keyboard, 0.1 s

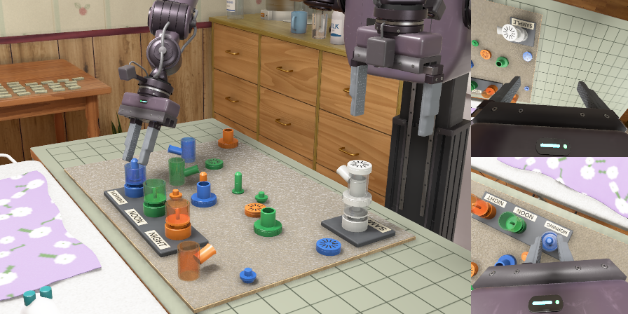R -191 418 1123, -25 87 -43, -86 1 51, 28. L 221 246 835, 0 100 0, 61 0 -79, 110. Base. Camera 1371, 0 35 94, 100 -1 0

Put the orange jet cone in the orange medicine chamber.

R> d1 r2 s1
